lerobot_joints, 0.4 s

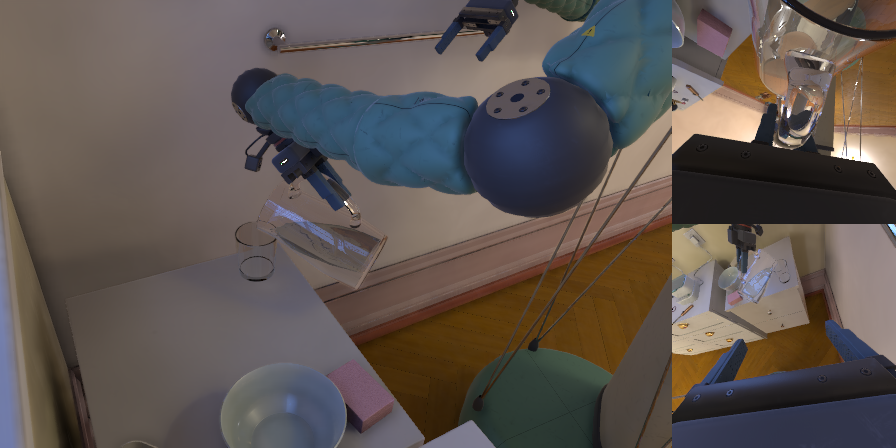R joints 22 46 -54 137 -137 55 17, 504 -17 376, 30 69 -66, 83 -52 -18, 110. L joints 34 53 -56 92 -93 114 39, 567 417 221, -72 -5 -70, 7 -100 0, 21. Torso joints 945. Camera 285 1101 684, 31 -76 -57, -90 -43 8
{"right_j1.pos": 22.0, "right_j2.pos": 46.5, "right_j3.pos": -53.8, "right_j4.pos": 136.9, "right_j5.pos": -136.8, "right_j6.pos": 55.2, "right_j7.pos": 16.9, "right_grip.pos": 100, "left_j1.pos": 34.1, "left_j2.pos": 53.4, "left_j3.pos": -55.9, "left_j4.pos": 92.1, "left_j5.pos": -93.4, "left_j6.pos": 114.1, "left_j7.pos": 39.4, "left_grip.pos": 19, "t1.pos": 945.3}

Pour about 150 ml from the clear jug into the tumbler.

{"right_j1.pos": 21.9, "right_j2.pos": 46.5, "right_j3.pos": -53.8, "right_j4.pos": 136.9, "right_j5.pos": -136.9, "right_j6.pos": 55.1, "right_j7.pos": 16.9, "right_grip.pos": 100, "left_j1.pos": 38.0, "left_j2.pos": 53.9, "left_j3.pos": -60.6, "left_j4.pos": 91.0, "left_j5.pos": -90.0, "left_j6.pos": 113.8, "left_j7.pos": 39.5, "left_grip.pos": 0, "t1.pos": 946.2}
